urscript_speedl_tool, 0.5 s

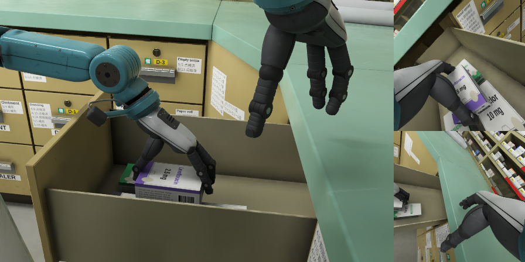R 110 152 348, 0 100 0, 78 0 63, 96, tips 15 -12 123, 21 106 124, 4 106 125. L -26 378 527, -1 100 -3, -99 -1 16, 96, tips 15 18 119, 22 -113 121, 4 -108 124. Camera 468, 2 46 89, 100 -5 0

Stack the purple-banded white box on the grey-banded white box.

speedl(in_tool([0.000, 0.000, 0.000, 0.00, 0.00, 0.00]), a=5) # right
rq_move(0) # right
set_thumb([0.000, 0.000, 0.000]) # right
set_index([0.000, 0.000, 0.000]) # right
set_middle([0.000, 0.000, 0.000]) # right
speedl(in_tool([0.047, 0.092, 0.012, 0.02, 0.01, 0.00]), a=5) # left
rq_move(0) # left
set_thumb([0.000, 0.000, 0.000]) # left
set_index([0.000, 0.000, 0.000]) # left
set_middle([0.000, 0.000, 0.000]) # left
